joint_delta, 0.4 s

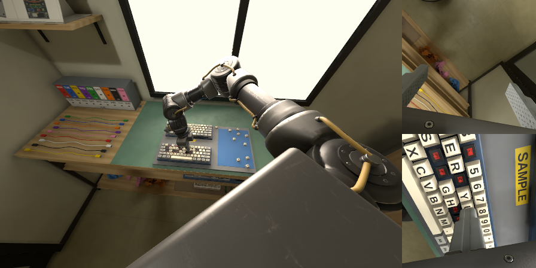R joints 89 19 -119 90 -69 2 -71, 508 -207 836, -9 -12 -99, 79 -62 0, 0. L joints -19 136 23 110 -69 39 134, 432 450 1195, 0 0 -100, 0 100 0, 110. Torso joints 766. Head -33 50. Camera 115 -41 1457, 54 -35 -77, -54 -84 0

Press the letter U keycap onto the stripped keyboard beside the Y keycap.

R481493493474512495485500 L491505502491502502498500
